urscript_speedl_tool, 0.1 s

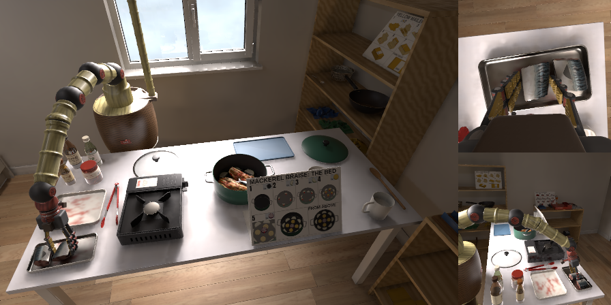R -700 988 578, 2 96 -28, -99 -1 -11, 67. Base. Camera 1022, 0 63 77, 100 1 0

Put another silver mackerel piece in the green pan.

speedl(in_tool([0.000, -0.005, -0.001, 0.00, 0.00, 0.00]), a=5)
rq_move(183)
set_base([0.000, 0.000, 0.00])
